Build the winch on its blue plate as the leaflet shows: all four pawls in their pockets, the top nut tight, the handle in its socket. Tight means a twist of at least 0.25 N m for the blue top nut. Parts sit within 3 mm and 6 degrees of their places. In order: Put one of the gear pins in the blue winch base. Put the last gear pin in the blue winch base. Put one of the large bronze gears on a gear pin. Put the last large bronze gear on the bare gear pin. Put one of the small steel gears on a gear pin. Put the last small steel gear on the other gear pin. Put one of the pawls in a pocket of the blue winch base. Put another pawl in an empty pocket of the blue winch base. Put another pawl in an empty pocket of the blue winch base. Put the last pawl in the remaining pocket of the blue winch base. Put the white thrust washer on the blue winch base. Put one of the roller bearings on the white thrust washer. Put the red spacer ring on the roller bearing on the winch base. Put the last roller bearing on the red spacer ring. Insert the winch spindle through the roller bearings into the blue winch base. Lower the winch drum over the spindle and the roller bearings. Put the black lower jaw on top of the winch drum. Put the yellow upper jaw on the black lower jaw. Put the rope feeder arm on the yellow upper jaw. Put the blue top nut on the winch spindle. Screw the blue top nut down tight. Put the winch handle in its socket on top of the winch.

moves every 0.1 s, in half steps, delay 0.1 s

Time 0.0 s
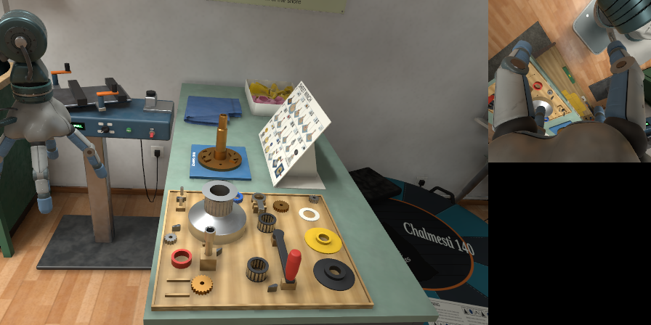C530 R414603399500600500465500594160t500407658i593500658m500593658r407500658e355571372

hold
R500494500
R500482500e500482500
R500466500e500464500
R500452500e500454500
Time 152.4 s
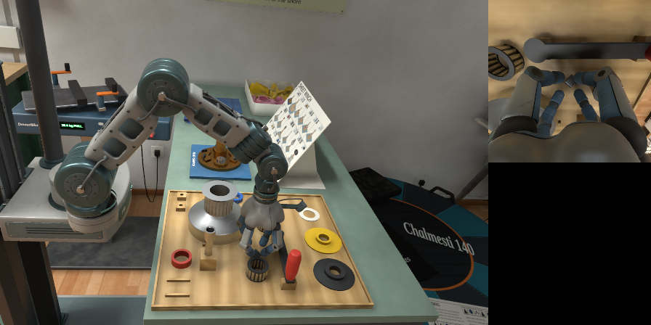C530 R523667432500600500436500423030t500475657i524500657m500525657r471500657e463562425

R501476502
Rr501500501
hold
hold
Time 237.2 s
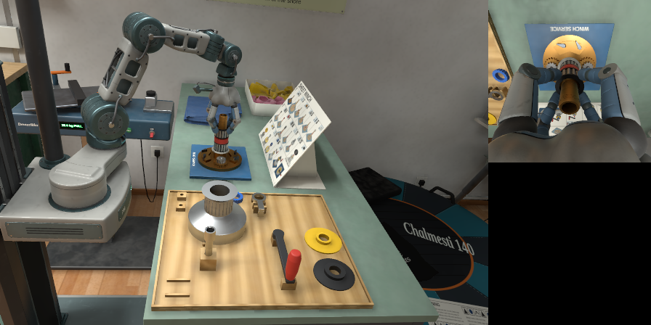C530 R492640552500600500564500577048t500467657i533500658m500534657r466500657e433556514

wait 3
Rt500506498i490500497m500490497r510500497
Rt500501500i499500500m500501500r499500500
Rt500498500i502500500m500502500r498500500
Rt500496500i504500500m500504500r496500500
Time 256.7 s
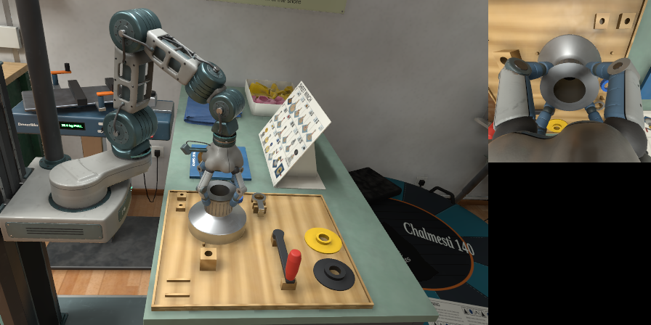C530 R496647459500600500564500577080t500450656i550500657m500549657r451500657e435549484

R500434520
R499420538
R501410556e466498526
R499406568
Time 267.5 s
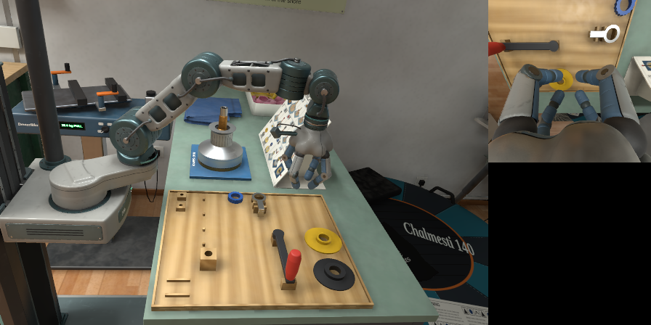C530 R552631456500600500564500577040t500470657i529500657m500529657r471500657e482569470

R552562414
R551566417
R550572421
R548576424
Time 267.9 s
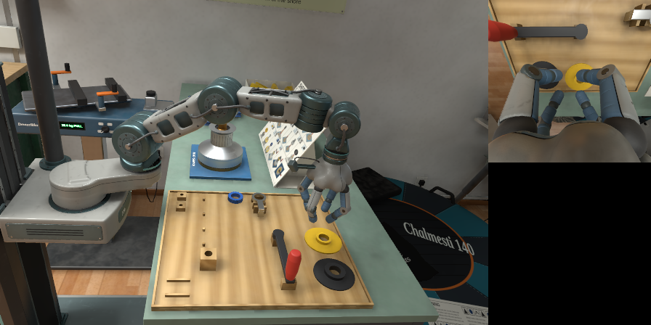C530 R563643438499600500564500577041t500470657i530500657m500530657r470500657e493580457

R542576431
R536570438
R530556454
R521540469
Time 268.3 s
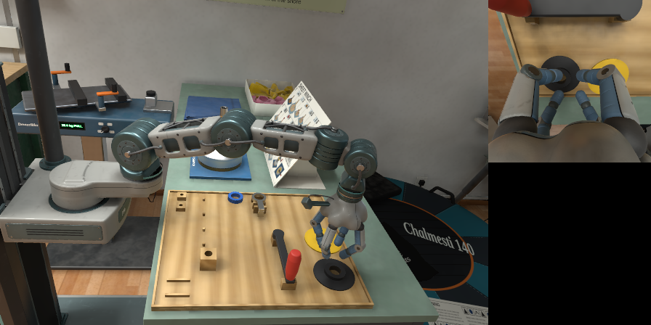C530 R572660422499600500564500577042t500470657i530500657m500530657r470500657e504598441

R511520486
R505506496
R502500499
hold
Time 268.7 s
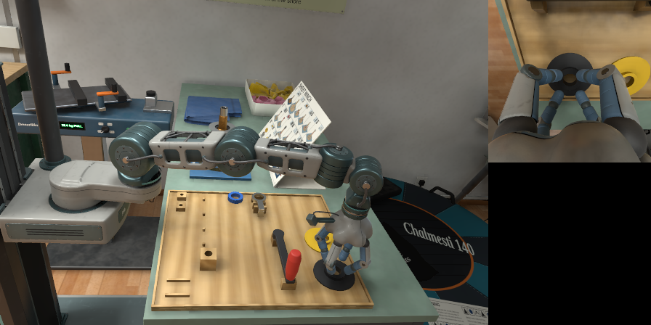C530 R574664419500600500564500577042t500470657i530500657m500530657r470500657e505601438

hold
R501508502
R501518502
R501520502
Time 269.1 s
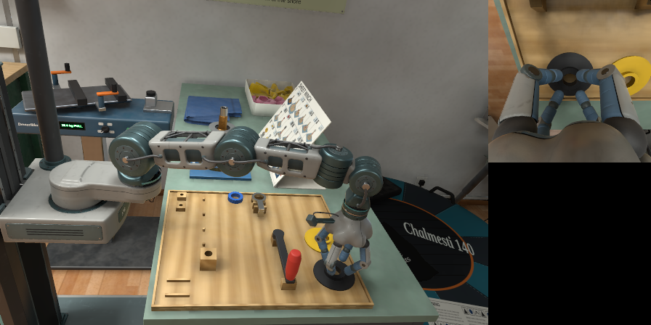C530 R574665420500600500564500577042t500470657i530500657m500530657r470500657e505602438

R500516500
R500510500
R500504500
hold
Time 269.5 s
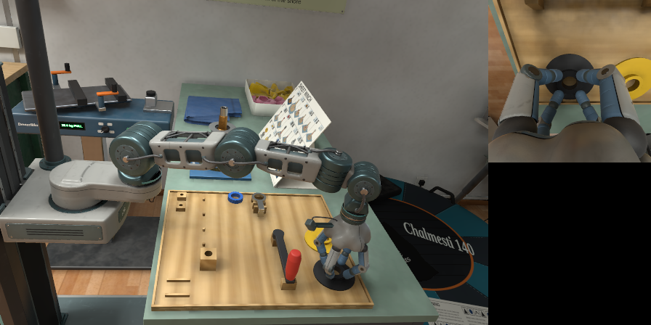C530 R574668420500600500564500577042t500470657i530500657m500530657r470500657e505602439

Rt500505500i495500500m500496500r505500500
hold
Rt500505500m500496500
Rt500505500i495500500m500496500r505500500
Rt500501500i499500500m500496500r501500500
Rt500500499m500499501
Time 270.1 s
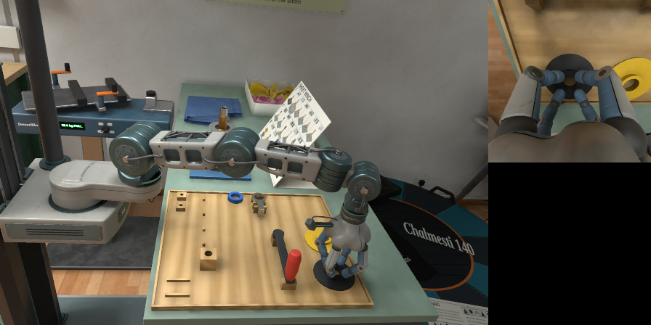C530 R574668420500600500564500577033t500474658i526500658m500526658r474500658e505602439

Rt500506497i491500496m500492497r509500496
Rt500512495i482500492m500484492r518500492
Rt500517493i476500488m500477488r524500488
hold
hold
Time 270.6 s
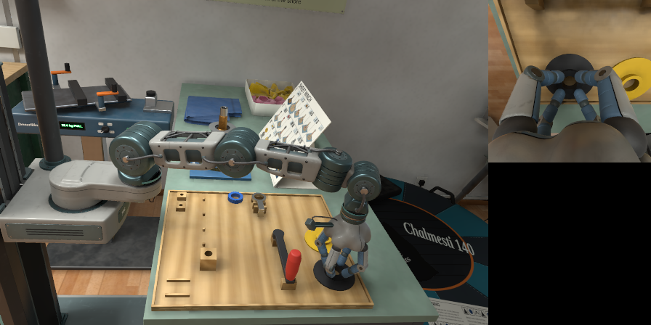C530 R574668420500600500564500577033t500474657i526500658m500526658r474500658e505602439

hold
R501492502
R497480503
R493470510
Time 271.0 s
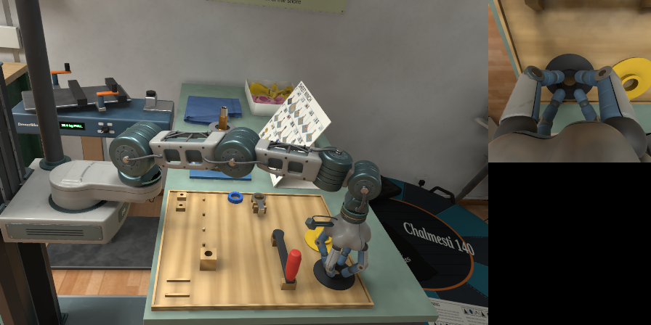C530 R574667420500600500564500577033t500474658i526500658m500526658r474500658e505602439

R486466517
R482462530
R476454539
R467444549
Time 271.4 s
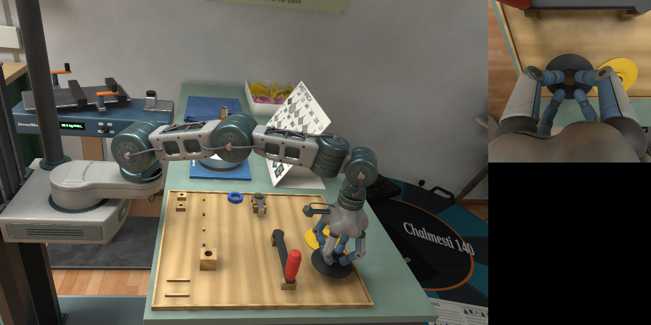C530 R572660424500600500564500577033t500474658i526500658m500526658r474500658e502595443

R460438557e464440557
R455432566
R453430571
R450428575
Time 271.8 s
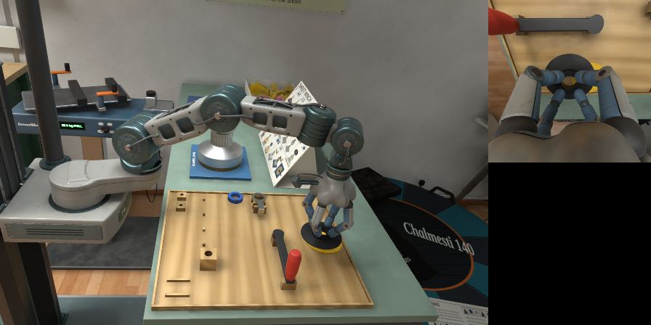C530 R562645439501600500564499577033t500474658i526500658m500526658r474500658e492578457

R450432575
R450436579
R449440582
R446444585
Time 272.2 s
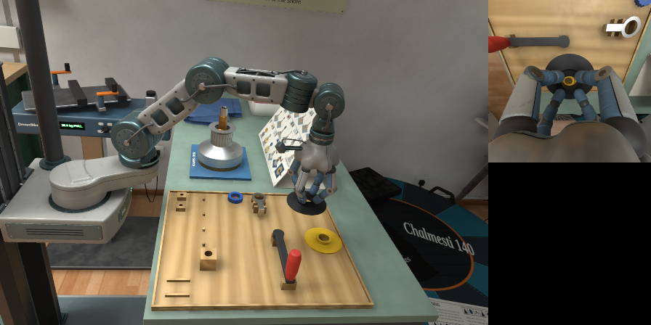C530 R552632455501600500564499577033t500474658i526500658m500526658r474500658e480567469

R447448587
R447452589
R447454589e448480551
R445458590e451486552
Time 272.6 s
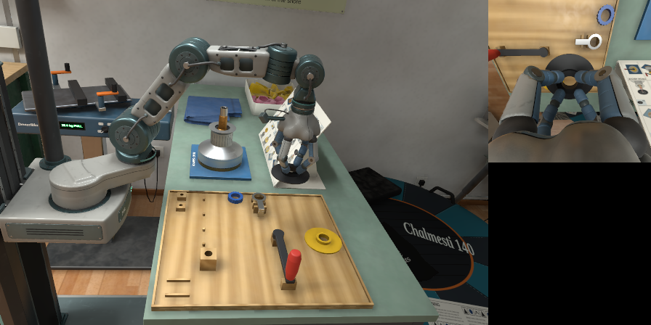C530 R541622473501600500564500577033t500474658i526500658m500526658r474500658e468561480

R446460591e452488550
R446464591e453494558
R444466592e455496557
R444470597e453492547
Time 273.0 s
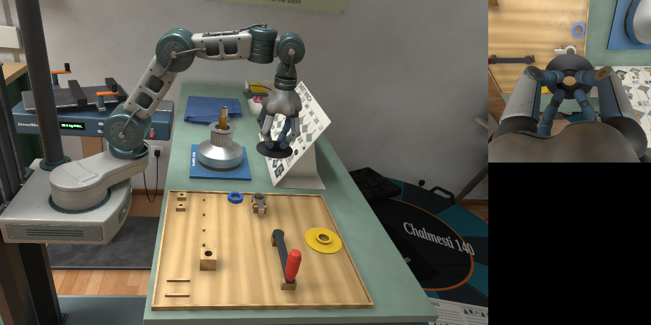C530 R529614492500600500564500577033t500474658i526500658m500526658r474500658e458559492

R445472594
R446474591
R446474596
R444476597
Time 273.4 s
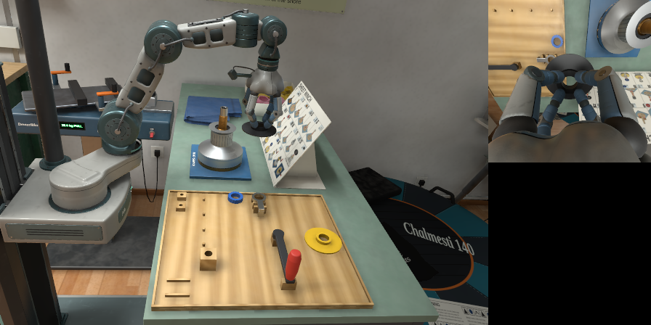C530 R518609512501600500564500577033t500474658i526500658m500526658r474500658e448556498

R445476594
R445480594
R445482594
R445488590e474506540
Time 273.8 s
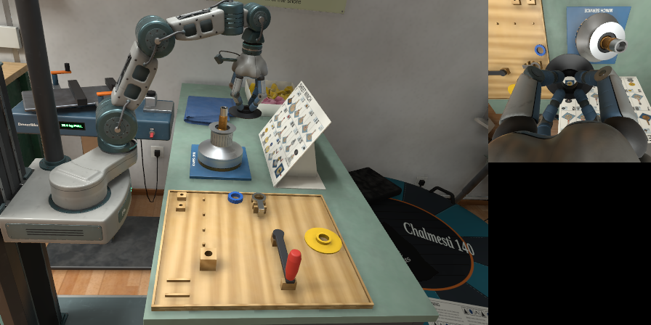C530 R507604532500600500564500577033t500474658i526500658m500526658r474500658e442556505

R449494582
R452502574
R459508562
R466514548
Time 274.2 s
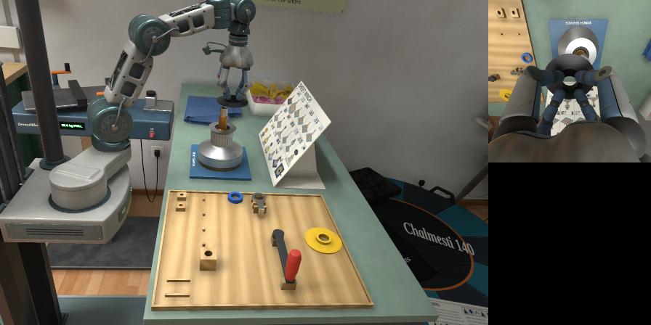C530 R497604547500600500564500577033t500474658i526500658m500526658r474500658e437557511

R470522535
R478526520
R488524507
R496514500
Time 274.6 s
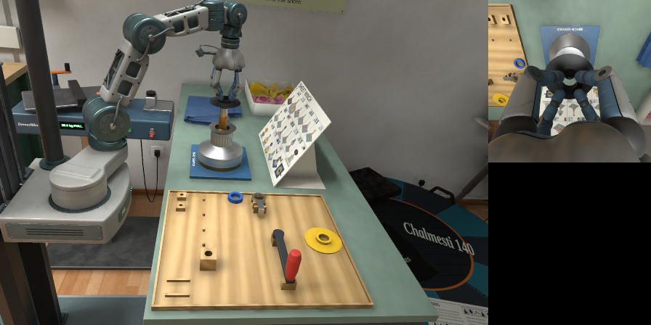C530 R492609553500600500564500577033t500474658i526500658m500526658r474500658e433557513

hold
hold
R500500500
hold
R500506500
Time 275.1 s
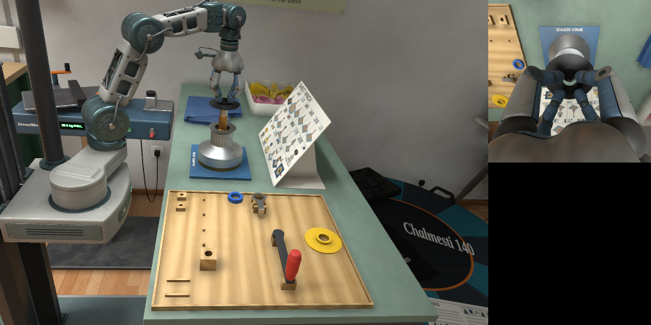C530 R492610553500600500564500577033t500474658i526500658m500526658r474500658e433556513

R500516500
R500526500
R500530500e499494494
R499530498e501494493
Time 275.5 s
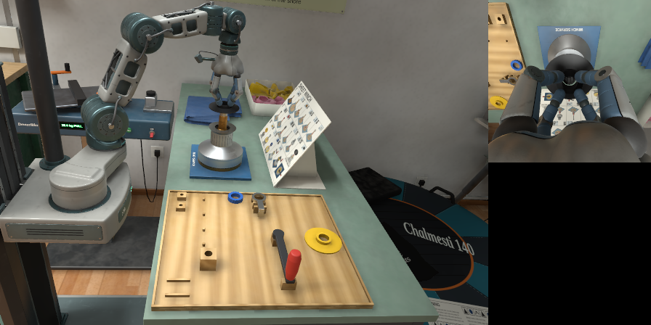C530 R492615553500600500564500577033t500474658i526500658m500526658r474500658e432556513

R501528497
R500524500
R498522501
R500524500
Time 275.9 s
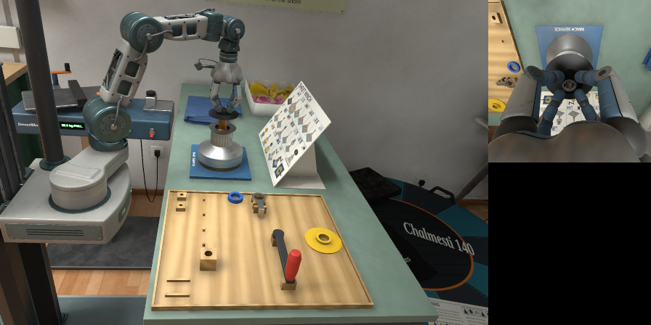C530 R492620553500600500564500577033t500474658i526500658m500526658r474500658e432556512

R500526500
R500532500
R500538500
R500538500
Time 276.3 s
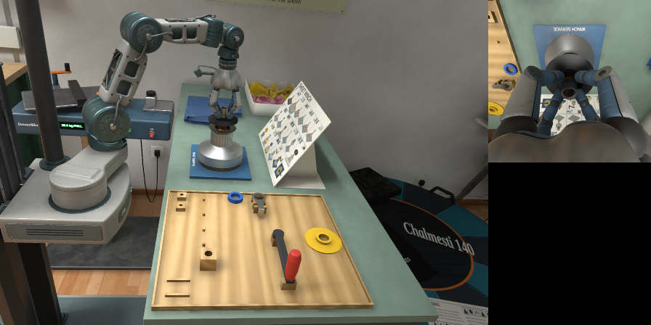C530 R492627553500600500564500577033t500474658i526500658m500526658r474500658e432556513

R500532500
R500520500
R500510500
hold
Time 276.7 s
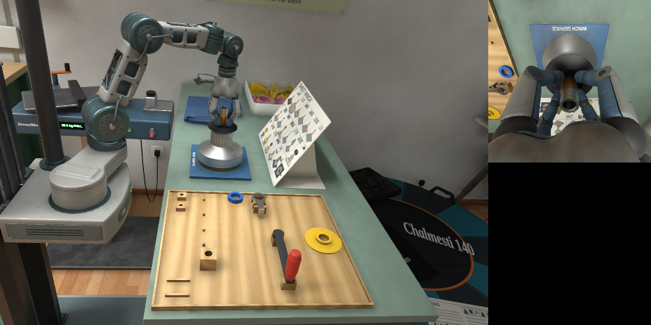C530 R492632553500600500564500577033t500474658i526500658m500526658r474500658e432557513

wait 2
Rt500515493i478500489m500480489r522500489
Rt500506497i489500495m500491495r510500495
Rt500496500i502500499m500503499r497500499
Rt500493500i507500500m500508500r492500500
Rt500492500i509500500m500509500r491500500
Rt500495500i507500500r493500500
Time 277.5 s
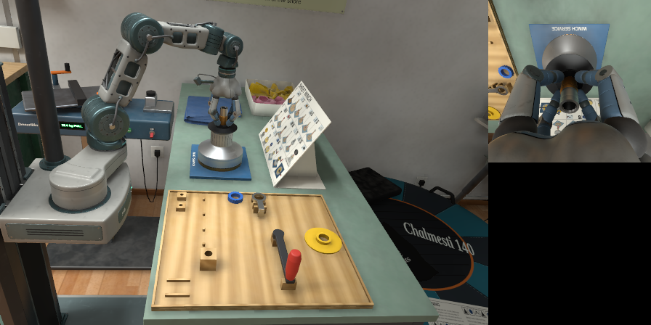C530 R492632553500600500564500577037t500471657i527500657m500528657r472500657e432557513

Ri503500500m500502500r498500500
hold
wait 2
R500474500
R500444500
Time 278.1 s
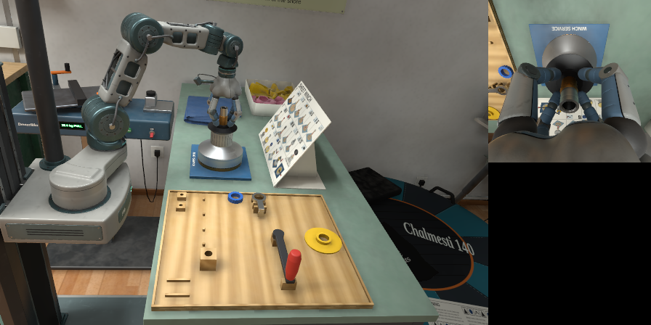C530 R492632553500600500564500577048t500466657i534500657m500533657r467500657e432556513

R500420500
R504414494t500494500i506500500m500507500r493500500
R516420476
R530436454
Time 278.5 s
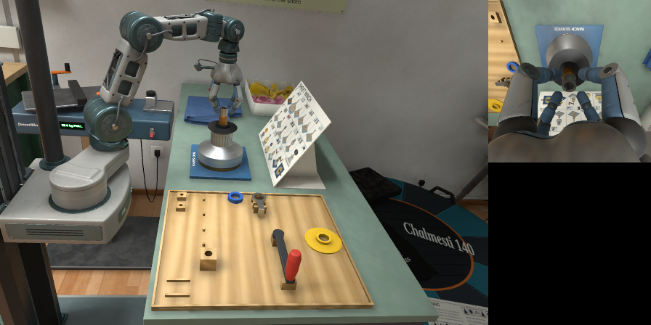C530 R492615552501600500564499577053t500463657i536500657m500536657r464500657e433555511

R549466428t500492500i509500500m500509500r491500500
R561494410t500494500i506500500m500506500r494500500e530498474
R567516403t500488500i512500500m500512500r488500500e534498468
R566526407t500495500i505500500m500505500r495500500e539498463
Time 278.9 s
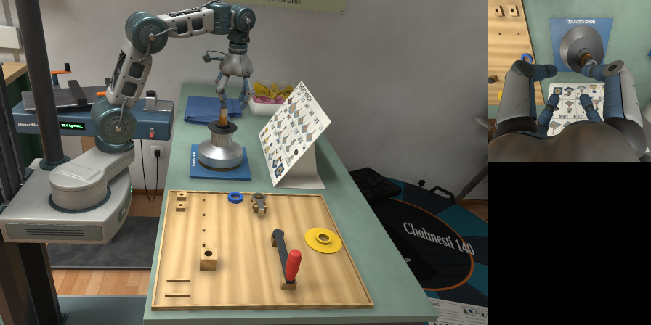C530 R501609539500600500564500577069t500456657i544500658m500544657r456500658e437555506

R569534408t500490500i510500500m500510500r490500500
R570536410
R566538412
R569540413
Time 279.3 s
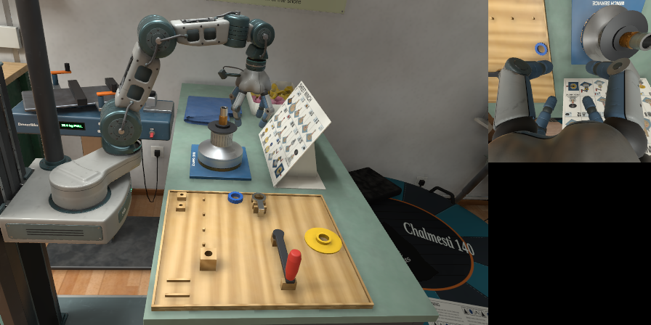C530 R515616520500600500564500577088t500446657i553500658m500553657r447500658e446555499

R571544412
R570544415
R568546416
R569546417
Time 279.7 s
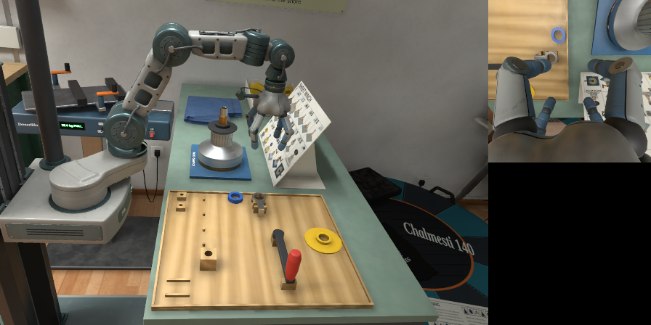C530 R531626500500600500564500577092t500444657i555500658m500555657r445500658e461559491

R569550417
R567552420
R566556421
R566558423
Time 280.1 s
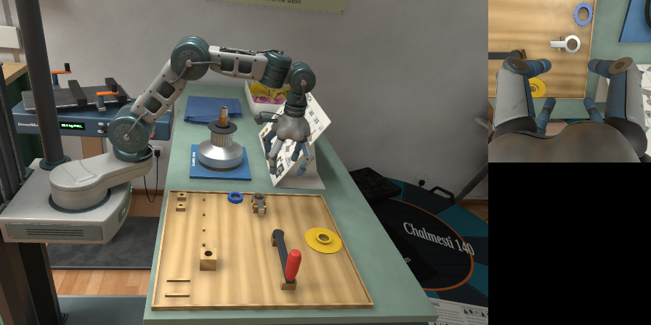C530 R545636483499600500564500577092t500444657i555500658m500556657r444500658e475565482

R567560424
R565562425
R566566427e565564454
R565568430
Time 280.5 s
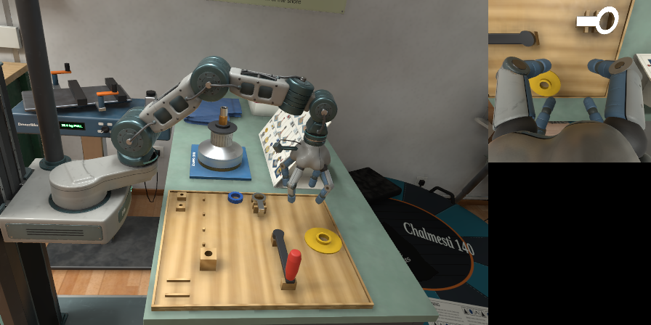C530 R559649467499600500564500577092t500444657i555500658m500556657r444500658e489577472

R560568437
R554562444
R542548455
R529534472
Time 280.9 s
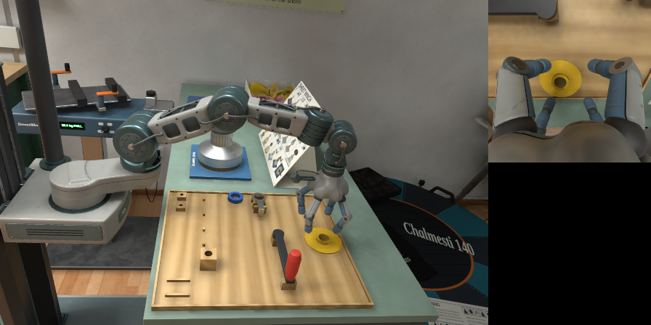C530 R569661455499600500564500577092t500444657i555500658m500556657r444500658e498588464

R516518486
hold
hold
hold
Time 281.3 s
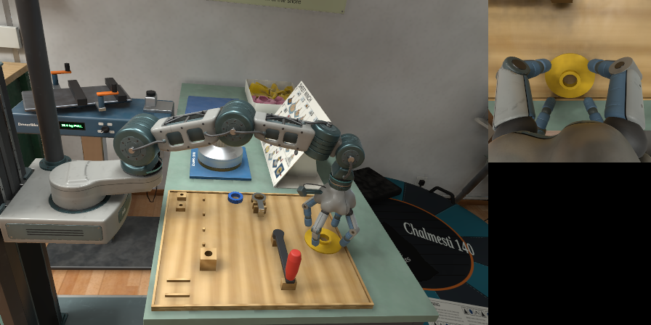C530 R573666451500600500564500577092t500444657i555500658m500556657r444500658e502593460

hold
R500512500
R501522502
R501526502
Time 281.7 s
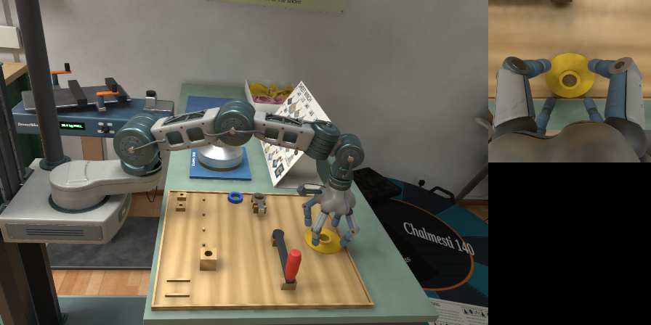C530 R573668451500600500564500577092t500444657i555500658m500556657r444500658e502594460

R498520501
hold
R500504500
hold
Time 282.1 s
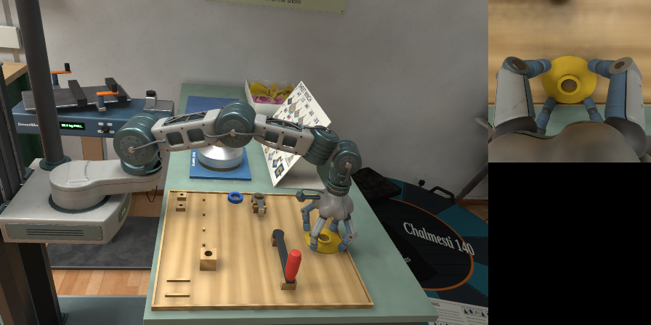C530 R573671451500600500564500577093t500444657i555500658m500556657r444500658e502594461

Rt500505500i495500500m500495500r505500500
hold
Rt500505500
Rt500505500i495500500m500495500r505500500
Rt500501500i495500500m500495500r505500500
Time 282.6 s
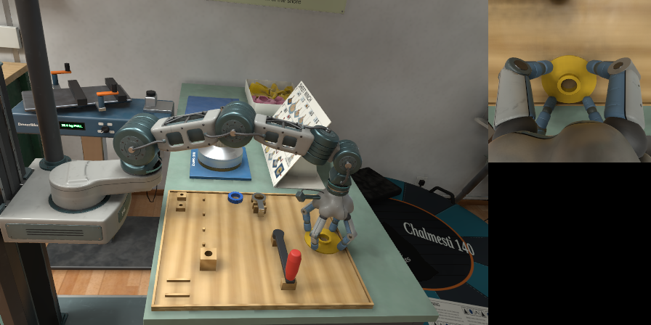C530 R573671451500600500564500577083t500449657i551500658m500550657r449500658e502595461

Ri495500500m500495500r501500500
Ri499500500m500499500
Rt500505500i492500499m500492499r508500499
Rt500510498i484500497m500485497r516500497
Rt500514497i479500495m500479495r521500495
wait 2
R498488501
R497472503
R490460513
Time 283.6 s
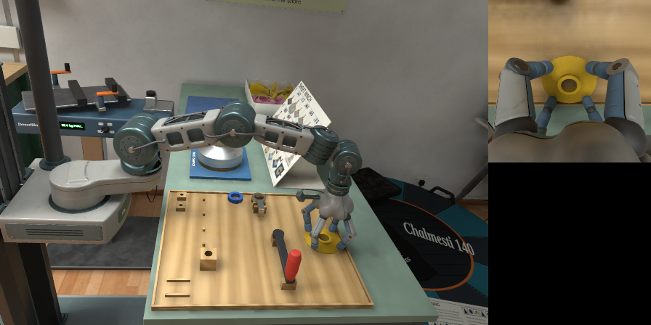C530 R573669452500600500564500577083t500448657i550500658m500550658r449500658e502593461

R483458525
R473456538
R465450548
R455444561e456450550
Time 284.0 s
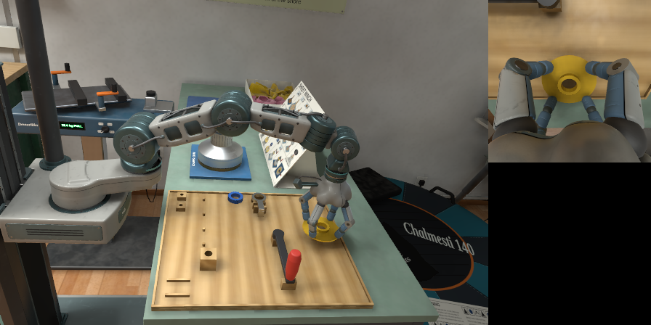C530 R569661457501600500564500577083t500448657i550500658m500550658r449500658e496584466

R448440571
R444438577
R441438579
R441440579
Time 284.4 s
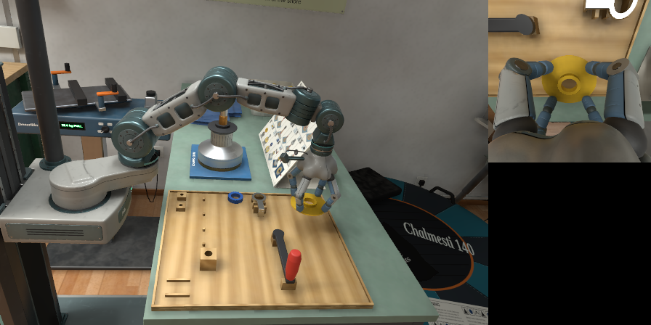C530 R560650470501600500564499577083t500448657i550500658m500550658r449500658e488576475

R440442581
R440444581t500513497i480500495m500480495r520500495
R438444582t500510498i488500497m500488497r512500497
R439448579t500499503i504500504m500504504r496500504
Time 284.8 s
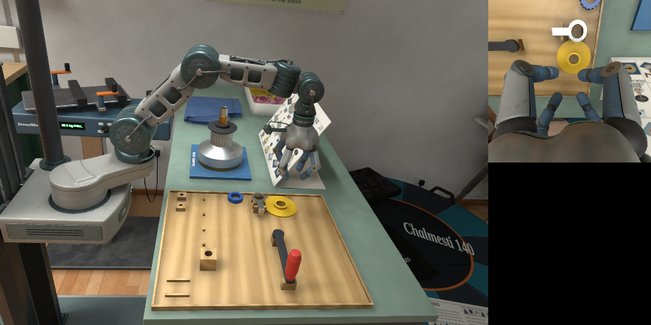C530 R547638487501600500564499577050t500462655i531500653m500531653r468500653e475566485

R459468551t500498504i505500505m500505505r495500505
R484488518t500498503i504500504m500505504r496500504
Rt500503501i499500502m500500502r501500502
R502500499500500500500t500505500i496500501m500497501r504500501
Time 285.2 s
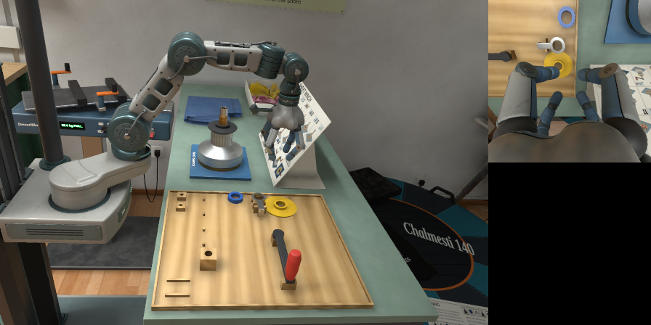C530 R539631498501600500564500577050t500463658i532500657m500533657r467500657e467562490

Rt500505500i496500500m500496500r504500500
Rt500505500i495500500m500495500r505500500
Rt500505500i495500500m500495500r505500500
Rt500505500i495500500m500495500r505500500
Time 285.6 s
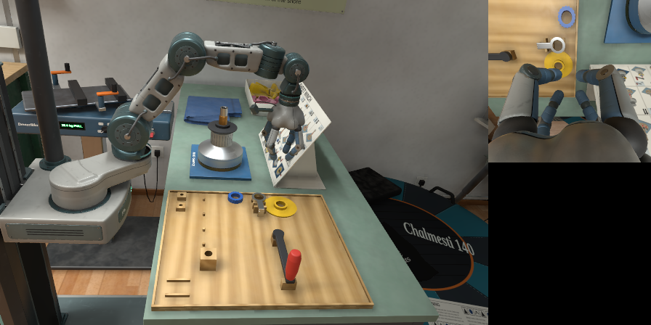C530 R539631498501600500564500577040t500469658i528500657m500528657r472500657e467562490

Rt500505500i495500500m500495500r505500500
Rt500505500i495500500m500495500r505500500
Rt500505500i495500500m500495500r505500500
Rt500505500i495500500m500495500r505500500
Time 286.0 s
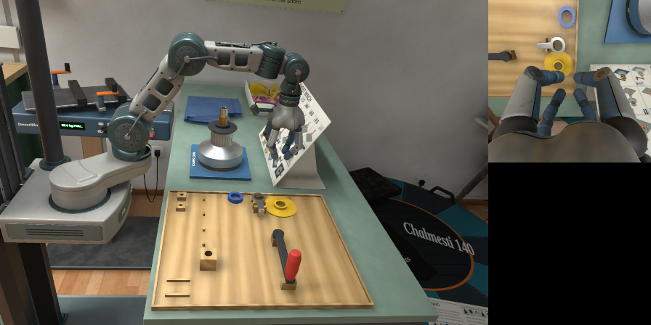C530 R539631498501600500564500577029t500475658i523500658m500523657r476500657e467562490

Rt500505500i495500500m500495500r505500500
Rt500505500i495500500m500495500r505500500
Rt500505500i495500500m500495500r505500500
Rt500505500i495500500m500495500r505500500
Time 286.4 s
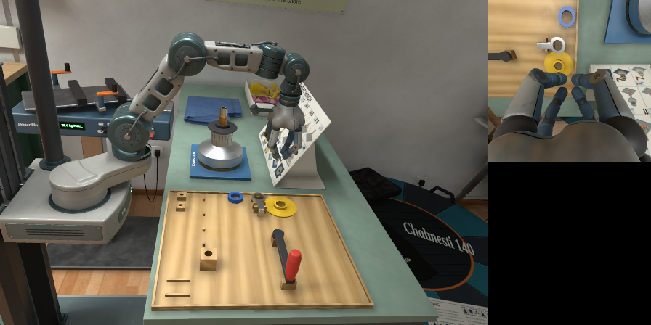C530 R539631498501600500564500577016t500482658i516500658m500517657r483500658e467562490

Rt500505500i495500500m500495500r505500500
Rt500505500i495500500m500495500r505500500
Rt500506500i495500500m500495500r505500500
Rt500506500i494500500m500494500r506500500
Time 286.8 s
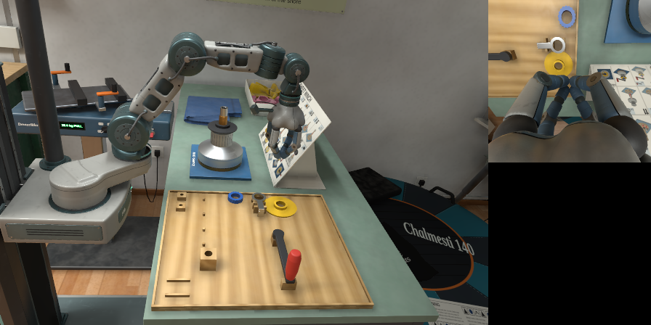C530 R539631498501600500564500577007t500487658i512500658m500513658r487500658e467562490

R499502498t500498499i503500499m500503499r497500499
R505516491t500496499i505500499m500504499r496500499
R510536483t500499498i501500498m500501498r499500498
R514562476t500491499i509500499m500509499r491500499
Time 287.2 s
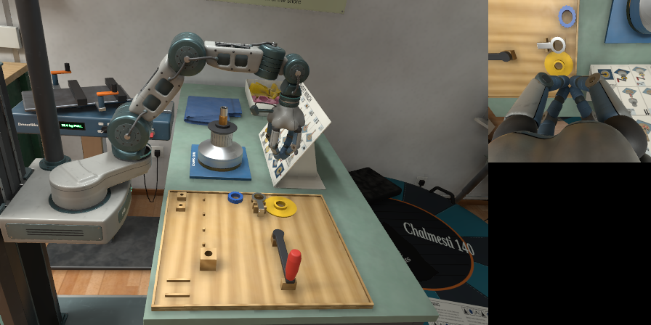C530 R539632497501600500564500577008t500486658i513500658m500514658r487500658e467562490

R515580474t500496500i504500500m500504500r496500500
R516590476t500486500i514500500m500514500r486500500
R514594476500500500500t500496500i505500500m500505500r495500500
R513588479t500486500i515500500m500515500r485500500
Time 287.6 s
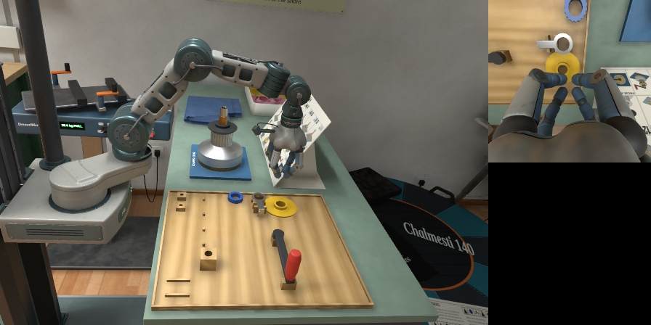C530 R543650492500600500564500577027t500477657i522500658m500522658r478500657e474566488

R511576480t500496500i505500500m500504500r495500500
R509558485t500486500i515500500m500515500r485500500
R506542489t500497500i504500500m500504500r496500500
R504522494t500486500i515500500m500515500r485500500
